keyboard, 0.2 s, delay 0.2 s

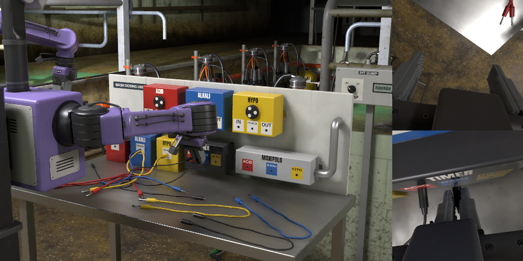R 14 529 1913, 29 82 48, 85 0 -52, 11. L -485 327 1979, -14 99 2, -11 0 -99, 94. Base. Camera 610, 0 22 98, 100 0 0

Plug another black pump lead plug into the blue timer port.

R> d3 w7 x11
